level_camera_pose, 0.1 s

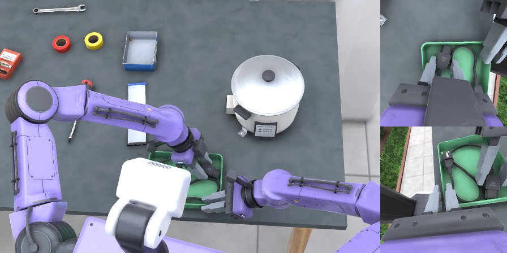R -36 1386 553, -82 57 6, 8 0 100, 15. L -48 1392 659, 38 91 -16, -28 -5 -96, 35. Camera 2200, -5 87 49, 100 6 0
R491846388418557506508500600015 L488848415538591484472495404035

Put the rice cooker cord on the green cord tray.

hold
